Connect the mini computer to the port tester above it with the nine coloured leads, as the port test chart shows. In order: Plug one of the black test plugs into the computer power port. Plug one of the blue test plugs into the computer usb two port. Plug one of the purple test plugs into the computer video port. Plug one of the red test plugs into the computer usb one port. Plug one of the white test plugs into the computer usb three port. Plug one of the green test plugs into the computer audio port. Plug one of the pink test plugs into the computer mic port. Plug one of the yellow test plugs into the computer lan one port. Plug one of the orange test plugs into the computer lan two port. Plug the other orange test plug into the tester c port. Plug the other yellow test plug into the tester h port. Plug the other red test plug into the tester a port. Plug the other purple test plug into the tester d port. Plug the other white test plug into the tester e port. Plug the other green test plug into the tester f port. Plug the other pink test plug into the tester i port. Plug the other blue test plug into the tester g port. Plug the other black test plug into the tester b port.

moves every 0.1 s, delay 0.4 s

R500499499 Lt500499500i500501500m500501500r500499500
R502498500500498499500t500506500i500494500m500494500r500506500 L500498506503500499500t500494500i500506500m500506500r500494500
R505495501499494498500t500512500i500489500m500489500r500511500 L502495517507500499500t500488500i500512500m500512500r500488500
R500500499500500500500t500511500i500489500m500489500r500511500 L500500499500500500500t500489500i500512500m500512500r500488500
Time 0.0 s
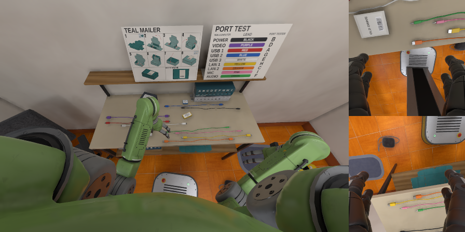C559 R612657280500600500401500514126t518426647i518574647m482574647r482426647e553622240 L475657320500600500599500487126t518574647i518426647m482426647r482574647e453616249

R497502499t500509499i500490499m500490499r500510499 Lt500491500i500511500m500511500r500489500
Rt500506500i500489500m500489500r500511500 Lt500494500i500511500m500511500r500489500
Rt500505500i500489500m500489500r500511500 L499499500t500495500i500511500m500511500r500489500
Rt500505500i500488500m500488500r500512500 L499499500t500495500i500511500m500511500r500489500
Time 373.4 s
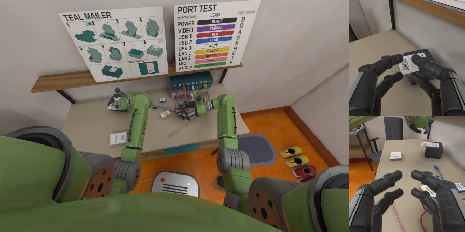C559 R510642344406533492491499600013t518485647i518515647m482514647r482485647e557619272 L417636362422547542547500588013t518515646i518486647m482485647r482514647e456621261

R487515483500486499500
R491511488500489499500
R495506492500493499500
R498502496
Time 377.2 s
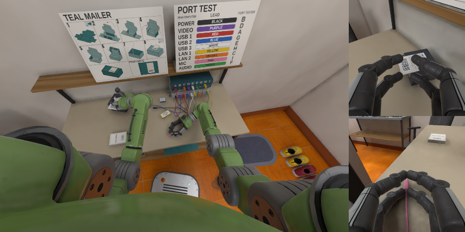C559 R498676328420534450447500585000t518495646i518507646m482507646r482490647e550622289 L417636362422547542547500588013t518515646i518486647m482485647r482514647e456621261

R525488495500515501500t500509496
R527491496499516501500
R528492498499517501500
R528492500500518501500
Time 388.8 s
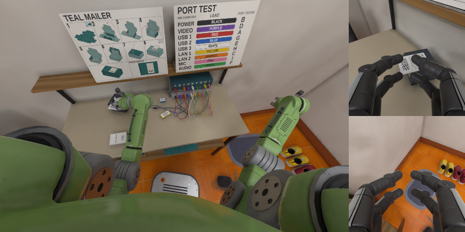C559 R666643358555567550567500426013t518486647i518514646m482515647r482485647e579610269 L417636362422547542547500588013t518515646i518486647m482485647r482514647e455621261

B512463502
B508476501
hold
hold
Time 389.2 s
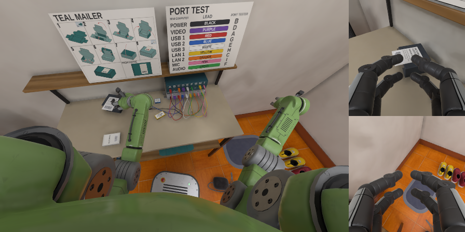C559 R667643358556566550567500426013t518486647i518514646m482515647r482485647e578610269 L418637363422547542547500588013t518515646i518486647m482485647r482514647e454621261

hold
hold
hold
hold
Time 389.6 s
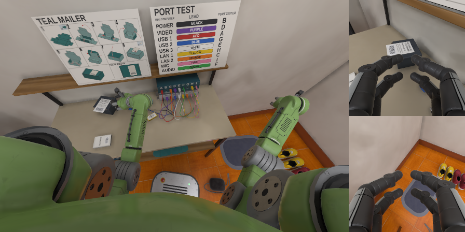C559 R663644357555567550567500426013t518486647i518514646m482515647r482485647e576610268 L414636362422546542547500588013t518515646i518486647m482485647r482514647e452621260

hold
hold
hold
hold
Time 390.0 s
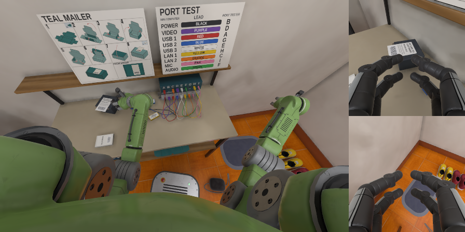C559 R666643358555567550567500426013t518486647i518514646m482515647r482485647e580610269 L417637363422547542547500588013t518515646i518486647m482485647r482514647e456621261

L502507506501499501500
L508516514501498503500
L511524520502497505500
L512528524503496505500
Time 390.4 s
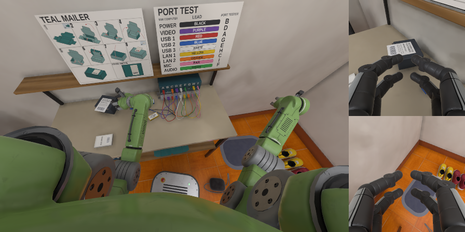C559 R666643358555567550567500426013t518486647i518514646m482515647r482485647e579610269 L416636362422547542547500588013t518515646i518486647m482485647r482514647e455621261

L511528524503496505500
L509525521502497504500
L507520516502498503500
L505514511502499502500
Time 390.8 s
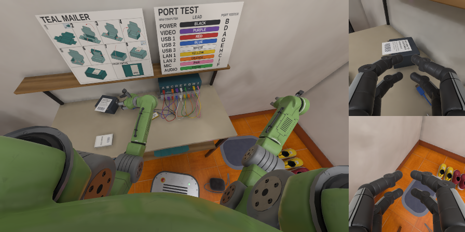C559 R666643358555567550567500426013t518486647i518514646m482515647r482485647e579610269 L420645369418541539543500590013t518515646i518486647m482485647r482514647e457623267

L503507505501500501500
hold
hold
hold
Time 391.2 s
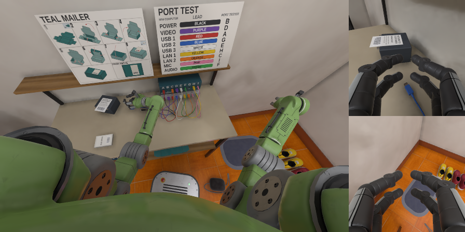C559 R666643357555567550567500426013t518486647i518514646m482515647r482485647e579610269 L424654378414535536539500592013t518515646i518486647m482485647r482514647e460624279

hold
hold
L500510501500499500500t500506500i500494500m500494500r500506500
L501520503
